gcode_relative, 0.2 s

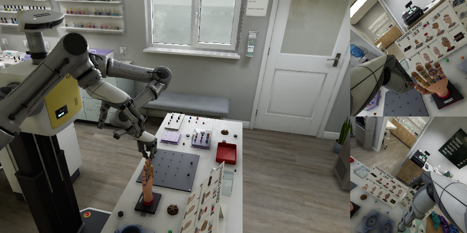R 515 -260 572, 0 0 -100, 100 0 0, 104, tips 9 -10 133, 25 112 135, 7 113 135, -11 113 131. L 486 28 223, 7 1 -100, -100 -6 -7, 0, tips 17 -44 134, 18 -56 136, 7 -48 68, -11 -46 60. Base. Camera 811 -812 951, -20 85 -49, 97 24 1

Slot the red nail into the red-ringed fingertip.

T2 G91 G1 X0.4 Y0.1 Z-4.5
